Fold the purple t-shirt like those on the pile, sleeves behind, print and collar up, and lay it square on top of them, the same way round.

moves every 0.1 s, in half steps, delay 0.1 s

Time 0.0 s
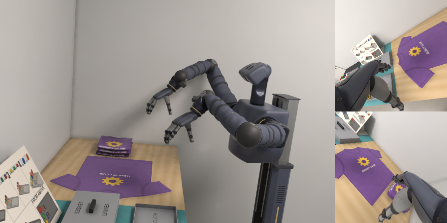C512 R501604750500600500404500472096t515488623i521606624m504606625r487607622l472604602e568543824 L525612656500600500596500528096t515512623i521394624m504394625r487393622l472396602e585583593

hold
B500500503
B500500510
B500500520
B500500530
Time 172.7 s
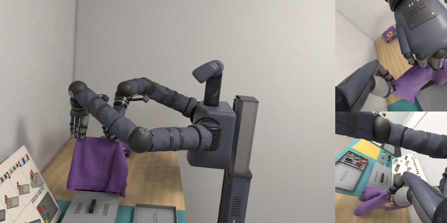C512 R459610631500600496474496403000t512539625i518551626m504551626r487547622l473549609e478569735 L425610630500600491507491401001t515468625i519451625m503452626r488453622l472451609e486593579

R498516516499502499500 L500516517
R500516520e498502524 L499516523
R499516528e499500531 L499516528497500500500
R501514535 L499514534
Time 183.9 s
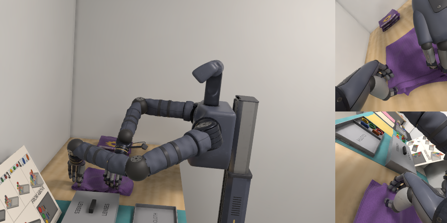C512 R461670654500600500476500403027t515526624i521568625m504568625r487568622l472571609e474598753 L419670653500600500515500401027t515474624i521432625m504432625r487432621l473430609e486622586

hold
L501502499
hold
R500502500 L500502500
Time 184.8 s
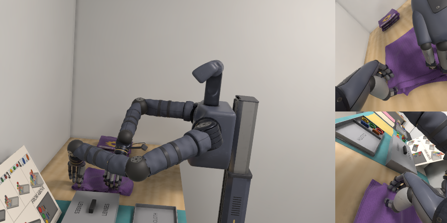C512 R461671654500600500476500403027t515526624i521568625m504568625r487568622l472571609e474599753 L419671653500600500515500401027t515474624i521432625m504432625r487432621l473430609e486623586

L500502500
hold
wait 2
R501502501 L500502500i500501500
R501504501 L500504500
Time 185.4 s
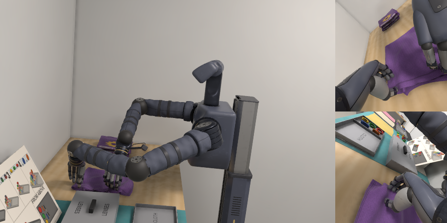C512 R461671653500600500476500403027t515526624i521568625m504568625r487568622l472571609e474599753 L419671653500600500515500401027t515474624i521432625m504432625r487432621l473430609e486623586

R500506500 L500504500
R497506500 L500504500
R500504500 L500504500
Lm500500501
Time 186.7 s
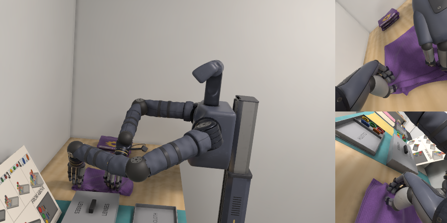C512 R461672654500600500476500403014t515531624i521559626m504560625r487560622l472562609e474600753 L419672653500600500515500401011t515467625i521440626m504442626r487440622l472438609e486623586

Rt500504500i500494500m500495500r500495500l500495500 Lt500495500i500506500m500506500r500505500
Rt500504500i500494500m500495500r500495500l501495500 Lt500495500i500507500m500506500r500505500l500505500
Rt500504500i500494499m500495500r500495500l501495500 Lt500494499i500507499m500507499r500505500l500505500
Rt500504500i500494499m500495500r500495500l500495500 Lt500493499i500508498m500506499r500505500l500505500
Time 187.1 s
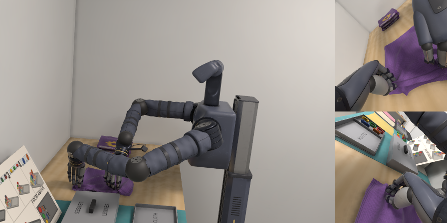C512 R461672653500600500476500403003t515535624i521553626m504554625r487554622l472556609e474600753 L419672653500600500515500401001t515463625i521446627m504448627r487446622l472443609e486623586

Rt500504500i500494499m500495500r500495500l500495500 Lt500492499r500505500l500505500
Rt500504500m500495500r500495500l500495500 Lt500491497i499506498r500505500l501505500
Rt500505500m500496500 Lt501482494i499510496m501506497
Rt500505500 Lt502475490i498514494m501508495
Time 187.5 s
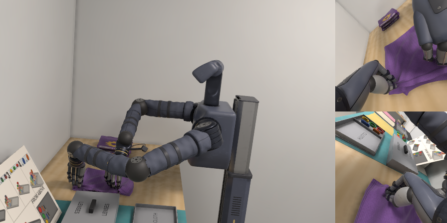C512 R461672653500600500476500403000t515538625i522549625m504548626r487548622l472550609e474600753 L419672653500600500515500401000t515464626i521449626m503450627r487452622l472450609e486623586

Rt500506500 Lt502474490l500501500
Rt500507499
Rt500508499 Li498515494
Rt501510496i499496498m500497498
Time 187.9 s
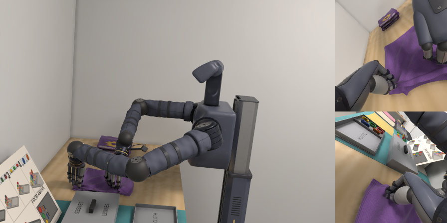C512 R461672653500600500476500403000t515541626i522550625m504548626r487547622l472549609e474600753 L419672653500600500515500401000t515462625i520448626m503451626r487453622l472451609e486623586

Rt502517493i498492497m500495497
Rt503522490i498488495m501493496
Lm501507497
hold
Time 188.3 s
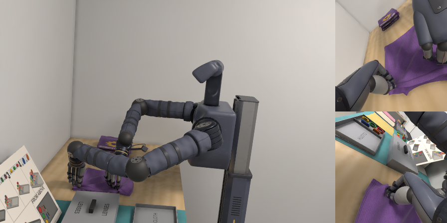C512 R461672653500600500476500403000t514544624i521551626m504547626r487547622l472549609e474600753 L419672653500600500515500401000t514462625i517449626m503451626r487453622l472451609e486623586

hold
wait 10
R500496500 L500498500
R499492501 L500492500
R499484501 L500484503
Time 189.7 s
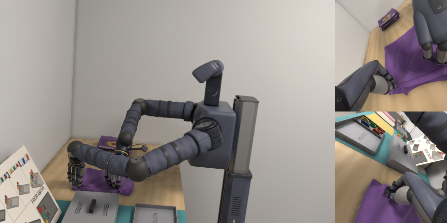C512 R461672653500600500476500403000t515544624i522551626m505547626r487547622l472549609e474600753 L419672653500600500515500401000t514462625i517449626m503452626r487453622l472451609e486623586

R500478503501500499500 L500478506
R500474506 L500474506
R501474507 L500472506
R500474508 L500470508
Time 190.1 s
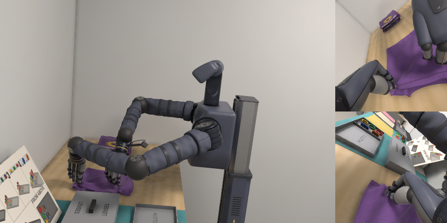C512 R461667654500600500476500403000t515544624i522551626m505547626r487547622l472549609e474597754 L419667653500600500515500401000t514462625i517449626m503452626r487453622l472451609e485622586

R500472508t501502499i499498499m499502499r500504500l500502500 L501472510
R498472510l500504500 L500472511
R498474513 L500472511
R498476513 L501474513
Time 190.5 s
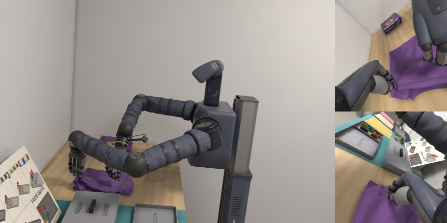C512 R461660657500600500476500403000t515543624i521552626m504550625r487550622l472552609e474594757 L419660656500600500515500401000t514462625i517449626m503452626r487453622l472451609e484619587

R500478511i500497499e504480513 L501478513
R501484510 L501484510
R500490506 L501490507
R500494503t500503499
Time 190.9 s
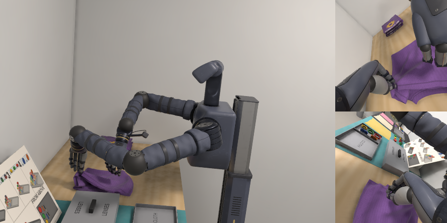C512 R461657659500600500476500403000t515543624i521552626m504550625r487551622l472553609e475591759 L419657658500600500515500401000t514462625i517449626m503452626r487453622l472451609e483618587

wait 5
Ri500498499
L500498500
hold
hold
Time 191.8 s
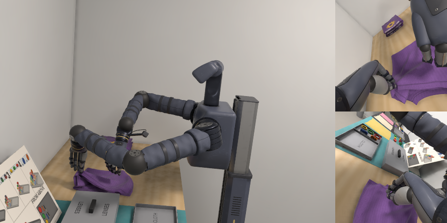C512 R461657659500600500476500403000t514543624i522552626m504550625r487551622l472553609e475591760 L419657658500600500515500401000t514462625i517449626m503452626r487453622l472451609e483617588

L500500500
hold
R501502499t500499499i500501500m500503500r500504500l500503501
R502506496t500489501i501510501m500510501r500507500l499509501
R504512493t500481501i500516501m500514501r500519501l500513500
R506518492t500481500i499516500m500516500r500515500l500515499
R507522490m500512499
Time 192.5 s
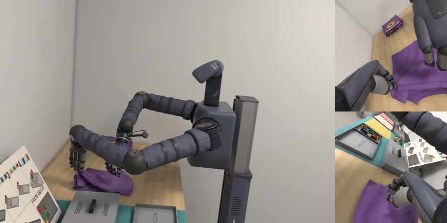C512 R461658658500600500476501403009t514535625i522560626m504558626r487559622l472560610e475591759 L419657658500600500515500401000t514462625i517449626m503452626r487453622l472451609e483618588

R507524487499502501500t500495500m500507500r500504499l500507500
R506524489
R507526490t501501500
R507526493t501501500r500501500
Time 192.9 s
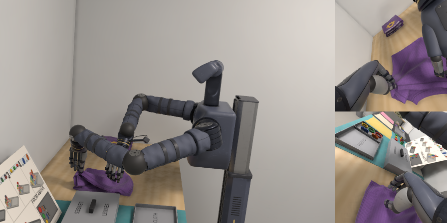C512 R462663656500600500475500403032t514523624i521570626m504570625r487570622l472572609e474594756 L419657658500600500515500401000t514462625i517449626m503452626r487453622l472451609e483618588

R506526494
R504526496
R504524496
R503518497
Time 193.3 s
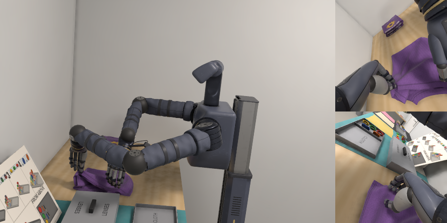C512 R464669654500600500475500403032t515523624i521570626m504570626r487570622l472572609e474599754 L419657658500600500515500401000t514462625i517449626m503452626r487453622l472451609e483618588

R501512499
hold
hold
hold
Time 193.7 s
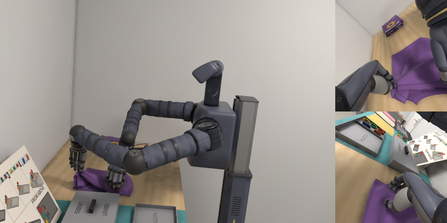C512 R464672654500600500475500403032t515523624i521570626m504570626r487570622l472572609e474600754 L419657658500600500515500401000t514462625i517449626m503452626r487453622l472451609e483618588

hold
R501500501
hold
R500502500
hold
R500502500
R500502500
R500504500
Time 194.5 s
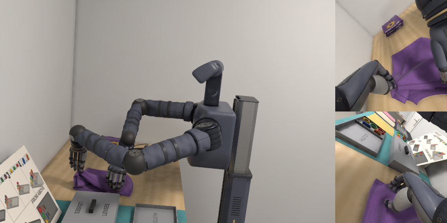C512 R464672654500600500475500403031t515523624i521570626m504570626r487570622l472572609e474600754 L419657658500600500515500401000t514462625i517449626m503452626r487453622l472451609e483618588

hold
R500504500
hold
hold
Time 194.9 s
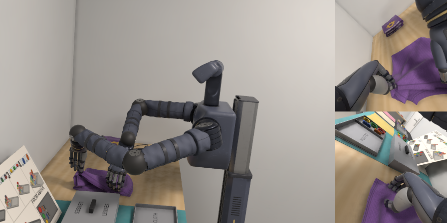C512 R464673654500600500475500403031t515523624i521570626m504570626r487570622l472572609e474601754 L419657658500600500515500401000t514462625i517449626m503452626r487453622l472451609e483618588

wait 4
R501502501
hold
R500502500
Rt499500500
R500502500
hold
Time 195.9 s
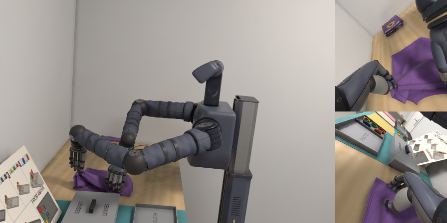C512 R464673654500600500475500403031t515524624i521570626m504570626r487570622l472572609e474601754 L419657658500600500515500401000t514462625i517449626m503452626r487453622l472451609e483618588

R500502500
R500502500
hold
R500502500
hold
hold
Rt500501500
hold
R500502500m500500499
hold
hold
R500504500
hold
Rm500500501
hold
Rt499500500
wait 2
Rt500505500i500493499m500494500r500495500l501495500
hold
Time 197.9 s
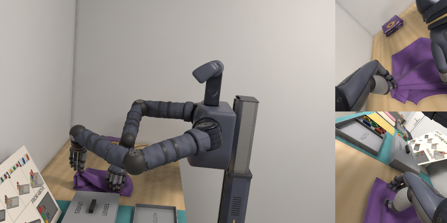C512 R464674654500600500475500403031t515524624i521570626m504570626r487570622l472572609e474601754 L419657658500600500515500401000t514462625i517449626m503452626r487453622l472451609e483618588

Ri500493500m500494500r500495500l500495500
Rt500506500i500495500m500494500r500495500l500495500
Ri500495500m500494500r500495500l500495500
Rt500506500i500494500m500494500r500495500l500494500
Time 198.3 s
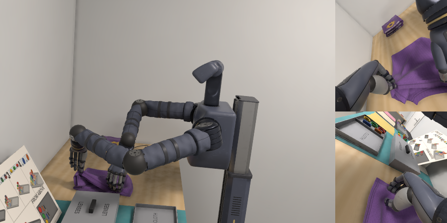C512 R464674654500600500475500403021t515527625i521563626m504564626r487565622l472566610e474601754 L419657658500600500515500401000t514462625i517449626m503452626r487453622l472451609e483618588

Rt500507499i500495500m500493499r500495500l500494500
Rt500508499i500494500m500493499r500495500l500494500
Rt500508499i500493499m500494499r500495500l500494500
Ri500493500m500494500r500495500l500494500
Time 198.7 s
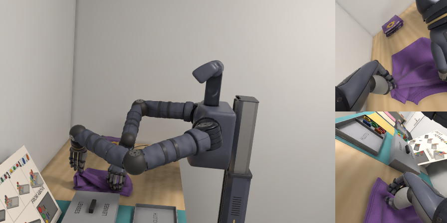C512 R464674654500600500475500403009t514531625i521556626m504556626r487557622l472558610e474601754 L419657658500600500515500401000t514462625i517449626m503452626r487453622l472451609e483618588

R500502500t501502499i500493499m500494500r500495500l500494500
Ri500494499m500494500r500495500l501494500
Rt501505499i500496499m501498499r500493500
R501504501t501513497i499495498m501497498
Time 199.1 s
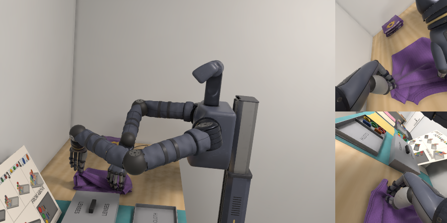C512 R464673654500600500475500403004t514532625i521551626m503551626r487552622l472552610e474601754 L419657658500600500515500401000t514462625i517449626m503452626r487453622l472451609e483618588

R501504501t502521494i499491496m501496497
Rt503524492i498489495m500494497
hold
hold
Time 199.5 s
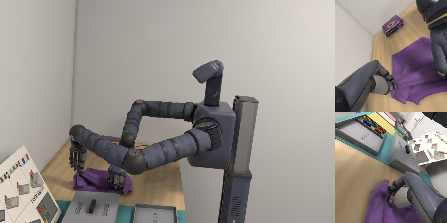C512 R464674654500600500475500403000t514536624i522550625m504551625r487547622l473549610e474601754 L419657658500600500515500401000t514462625i517449626m503452626r487453622l472451609e483618588

Ri500487495m501494497
Ri500487495
hold
Rm501493497
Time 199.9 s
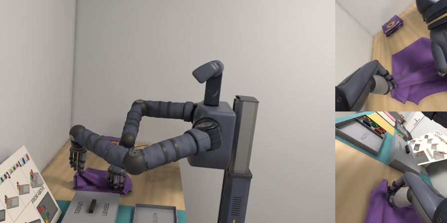C512 R464674654500600500475500403000t514536624i521550626m504551625r487547622l473549610e474601754 L419657658500600500515500401000t514462625i517449626m503452626r487453622l472451609e483618588

Rt503522492
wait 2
R500498500
R500494500
R500484503
R500474506499498499500
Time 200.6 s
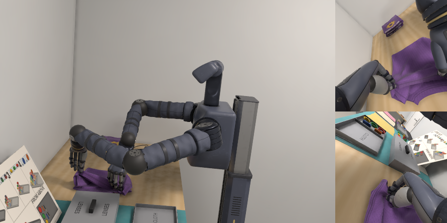C512 R464673654500600500475500403000t514537625i521551626m504551626r487547622l473549610e474601754 L419657658500600500515500401000t514462625i517449626m503452626r487453622l472451609e483618588

R498468507
R498468507
R498468507
R497468508
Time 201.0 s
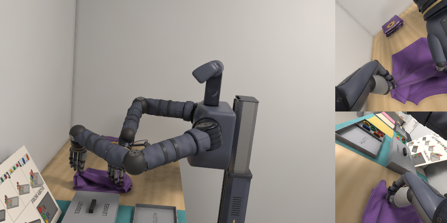C512 R464667655500600499476500403000t514537625i521551626m504551626r487547622l473549610e474598756 L419657658500600500515500401000t514462625i517449626m503452626r487453622l472451609e483618588

R497470511
R498474513
R498480510
R498486507
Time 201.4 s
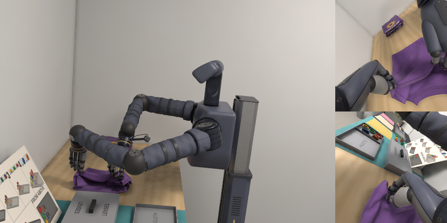C512 R463661657500600499476499403000t514537625i521551626m504551626r487547622l473549610e475594759 L419657658500600500515500401000t514462625i517449626m503452626r487453622l472451609e483618588

hold
hold
R500500500
hold
hold
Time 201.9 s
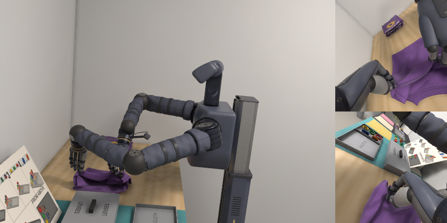C512 R463659658500600499476500403000t514537625i521551626m504551626r487547622l473549610e475593760 L419657658500600500515500401000t514462625i517449626m503452626r487453622l472451609e483618588

hold
R500496503 L500496503
R500488508 L500490508
R500478517e505478514 L501480516500498500500
R501468524e508476523 L501472524
R499458534e512476533 L501464533501498501500
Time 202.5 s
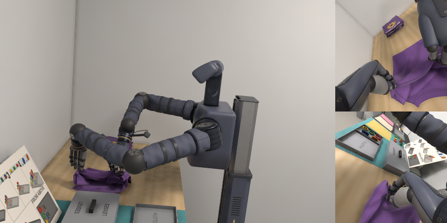C512 R463657660500600499476500403000t514537625i521551626m504551626r487547622l473549610e476591762 L419655660500600500516500401000t514462625i517449626m503452626r487453622l472451609e482617588

R499454542 L498460541501498501500
R499454548501500501500 L497460547500498500500
R499458551 L499462548500496500500
R499464551 L499468551500496500500
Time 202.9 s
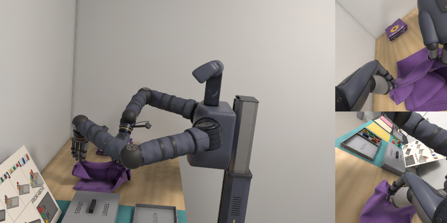C512 R463646670500600500476500403000t514537625i521551626m504551626r487547622l473549610e480585773 L419646669500600500518500402000t514462625i517449626m503452626r487453622l472451609e478612595

R500470552501500499500 L499472554500496500500
R497474555 L500476555500496500500
R497478558503500500500e529490547 L500478558501496501500
R499480559504500499500e530488546 L499480559504496502500
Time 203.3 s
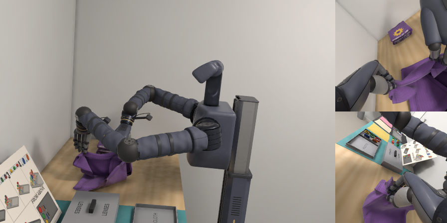C512 R463640680500600500476500403000t514537625i521551626m504551626r487547622l473549610e484585781 L419641679500600500520500402000t514462625i517449626m503452626r487453622l472451609e475610601

R500482561504500499500 L499482562506496500500
R499484562504500499500 L499484562504496499500
R499488562506500500500 L499488562503494500500
R499492557 L499492557504496502500e491490537
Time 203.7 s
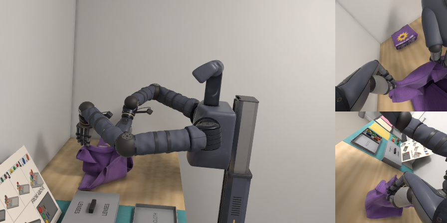C512 R462637693500600503476503403000t514537625i521551626m504551626r487547622l473549610e491583791 L419637692500600503523503403000t514462625i517449626m503452626r487453622l472451609e472608610

R500496544503500500500 L499494545504496502500e492490530
R499498528 L501496530
R500498517503500500500 L500498517
hold
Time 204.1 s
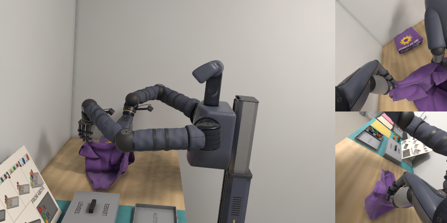C512 R462635703500600505476505403000t514537625i521551626m504551626r487547622l473549610e497584798 L419635703500600505526505404000t514462625i517449626m503452626r487453622l472451609e471606616

L501500501
R500500500
hold
hold
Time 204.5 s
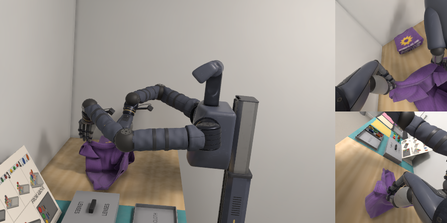C512 R462635704500600506476505403000t514537625i521551626m504551626r487547622l473549610e498584798 L419635704500600505526505404000t514462625i517449626m503452626r487453622l472451609e471606617

L500500500
hold
hold
hold
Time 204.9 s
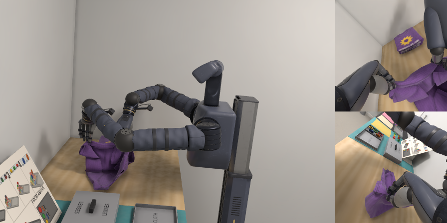C512 R462635704500600506476505403000t514537625i521551626m504551626r487547622l473549610e498584798 L418635704500600505526505404000t514462625i517449626m503452626r487453622l472451609e471606617

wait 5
R504502502 L503500503
R508506503 L507502507
R514512506 L512504513501498499500
R520516509 L519504517503498500500
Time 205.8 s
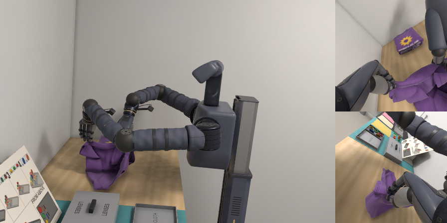C512 R463636705500600506476505403000t514537625i521551626m504551626r487547622l473549610e498585799 L419636705500600505526505404000t514462625i517449626m503452626r487453622l472451609e471606617

R525518512 L524504522503498500500
R528520512e515502513 L525506523
R528522512 L525508526
R527522511 L523508525503498500500
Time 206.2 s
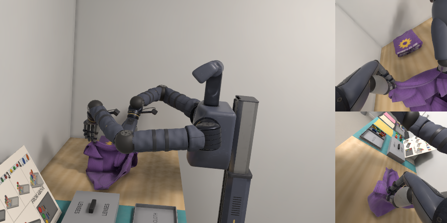C512 R469641707499600506476505403000t514537625i521551626m504551626r487547622l473549610e502586803 L425637710500600507528507404000t514462625i517449626m503452626r487453622l472451609e471608618

R528522512499500499500 L523506525
R528520512 L525506523501498499500
R527520511 L525504523
R522518509 L522504520503498500500
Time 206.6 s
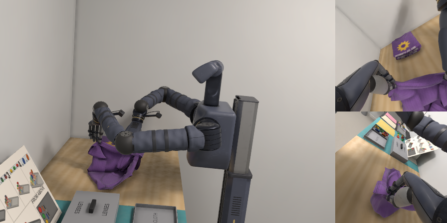C512 R474645710500600505476505403000t514537625i521551626m504551626r487547622l473549610e505588805 L429639715500600508529508405000t514462625i517449626m503452626r487453622l472451609e471609619

R515514507 L514504514
R510508504 L508504509
hold
hold
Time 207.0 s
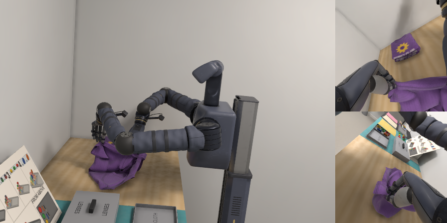C512 R477648711500600505476505403000t514537625i521551626m504551626r487547622l473549610e507590807 L432639718500600509530509405000t514462625i517449626m503452626r487453622l472451609e471610620

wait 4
Rt503521492l499500500
Rt502511496i500497499m500502499r499508501l498506501
Rt501492500i500515501m500513500r499524503l497521502
Rt501478500i500525501m500526501r499527501l499529500
Rt501474500i500528498m500527499r500524499l501523499
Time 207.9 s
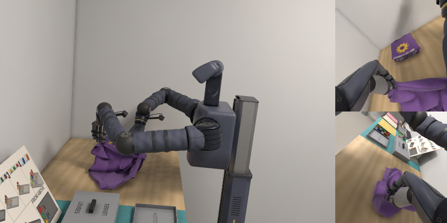C512 R477648711500600505476505403006t515536624i521557627m504558626r486561624l470561612e507590807 L432639718500600509530509405000t514462625i517449626m503452626r487453622l472451609e471610620

Rt500481500i500519498m500518499r502513498
Rt500493500r501508498l502508499
Ri500502500l501505499
hold
